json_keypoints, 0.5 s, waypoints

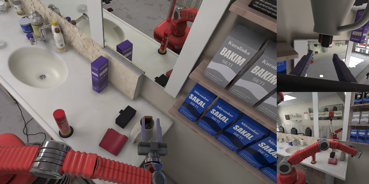R 637 -433 1110, 76 64 5, -64 76 1, 64. Camera 203 -542 1853, 56 28 -78, 62 -77 17
{"arm": {"points": [545.7, -509.8, 1103.9, 664.5, -464.7, 1109.5, 610.3, -400.5, 1110.3]}}

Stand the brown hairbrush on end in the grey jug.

{"arm": {"points": [503.9, -544.0, 1168.5, 629.4, -506.8, 1174.1, 561.7, -426.5, 1175.1]}}
